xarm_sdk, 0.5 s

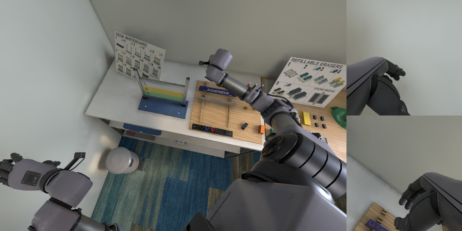R 451 -595 267, 3 -6 -100, 55 -83 7, 24, tips 15 27 124, 22 66 125, 5 66 125, -11 40 66, -27 38 60. L 560 273 397, 65 28 -71, -57 -45 -69, 96, tips 15 12 123, 26 -105 124, 5 -106 125, -16 -106 122, -40 -102 103. Base. Camera 202 -42 869, 29 -28 -92, -70 -71 0
right.set_servo_cartesian([450.6, -594.9, 267.2, 176.2, 0.6, 33.6])
right.set_gripper_position(212)
right.move_thumb(15.0, 27.4, 124.2)
right.move_index(22.2, 66.4, 125.1)
right.move_middle(5.0, 66.2, 125.1)
right.move_ring(-11.3, 40.3, 65.6)
right.move_little(-27.1, 37.7, 59.8)
left.set_servo_cartesian([559.7, 272.8, 396.8, -135.8, -7.5, -58.8])
left.set_gripper_position(850)
left.move_thumb(15.0, 12.0, 123.1)
left.move_index(25.9, -105.4, 124.4)
left.move_middle(5.0, -106.2, 125.3)
left.move_ring(-16.1, -106.3, 121.7)
left.move_little(-39.7, -102.0, 103.2)
base.move(0.0, 0.0, 0.0)

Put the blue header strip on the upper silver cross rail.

right.set_servo_cartesian([388.6, -658.7, 176.8, 180.3, -0.7, 34.1])
right.set_gripper_position(176)
right.move_thumb(15.0, 31.6, 124.2)
right.move_index(22.2, 65.4, 125.1)
right.move_middle(5.0, 64.2, 125.1)
right.move_ring(-11.5, 40.3, 65.7)
right.move_little(-27.0, 37.7, 58.9)
left.set_servo_cartesian([559.7, 273.2, 397.0, -135.7, -7.4, -58.7])
base.move(0.2, 0.0, 0.0)
